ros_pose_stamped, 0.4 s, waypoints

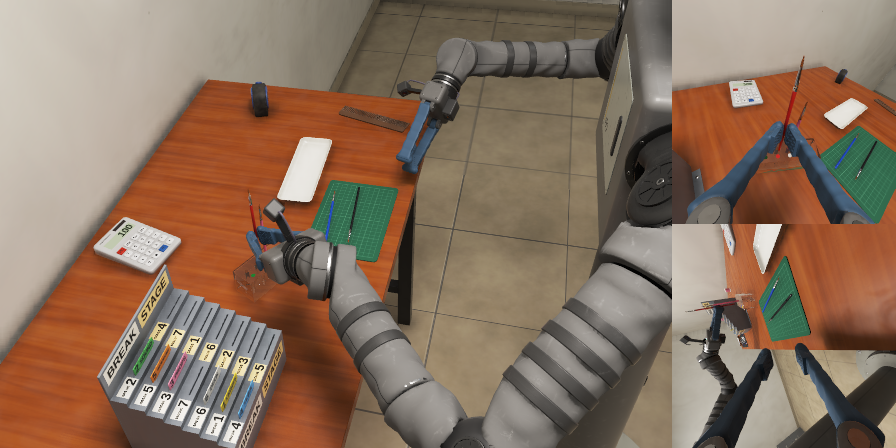R 435 -227 71, 28 82 -50, -16 -48 -86, 36. L 640 106 129, 70 -58 -42, -64 -77 0, 3. Camera 261 891 960, 21 -70 -68, -97 -24 -5
right_pose: {position: {x: 0.4346, y: -0.2267, z: 0.0711}, orientation: {x: -0.855, y: 0.141, z: -0.080, w: 0.492}}
right_gripper: {position: 0.0360}
left_pose: {position: {x: 0.6398, y: 0.1058, z: 0.1291}, orientation: {x: 0.792, y: -0.288, z: 0.506, w: 0.183}}
left_gripper: {position: 0.0032}

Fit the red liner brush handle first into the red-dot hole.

right_pose: {position: {x: 0.4353, y: -0.2261, z: 0.0712}, orientation: {x: -0.855, y: 0.141, z: -0.080, w: 0.492}}
left_pose: {position: {x: 0.6514, y: 0.1005, z: 0.1271}, orientation: {x: 0.790, y: -0.284, z: 0.511, w: 0.183}}
left_gripper: {position: 0.0003}
